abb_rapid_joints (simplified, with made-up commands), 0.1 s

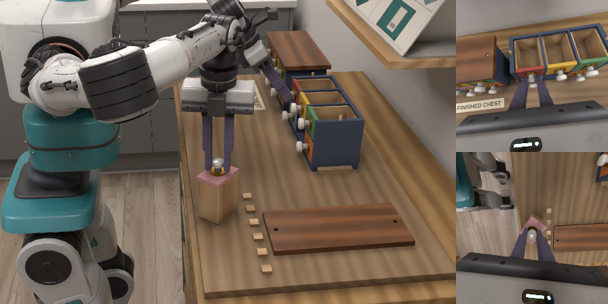R joints 134 60 -122 130 111 -83 164, 332 -245 140, 0 0 -100, 98 -20 0, 24. L joints 97 31 -95 113 -120 82 -95, 537 93 121, 58 0 -82, 1 -100 0, 24. Torso joints 390. Base. Camera 225 -1179 724, 11 85 -51, 99 -12 2
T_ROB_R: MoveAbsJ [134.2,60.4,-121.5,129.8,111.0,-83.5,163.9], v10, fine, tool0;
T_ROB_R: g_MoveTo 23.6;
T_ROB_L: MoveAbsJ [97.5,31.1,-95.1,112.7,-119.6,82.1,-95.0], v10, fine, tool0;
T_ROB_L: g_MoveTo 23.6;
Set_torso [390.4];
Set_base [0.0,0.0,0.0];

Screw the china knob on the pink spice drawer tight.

T_ROB_R: MoveAbsJ [133.9,60.8,-120.5,129.7,111.3,-84.4,158.7], v40, fine, tool0;
T_ROB_R: g_MoveTo 0.0;
T_ROB_L: MoveAbsJ [97.5,31.2,-95.1,112.6,-119.9,81.9,-95.1], v20, fine, tool0;
T_ROB_L: g_MoveTo 0.0;
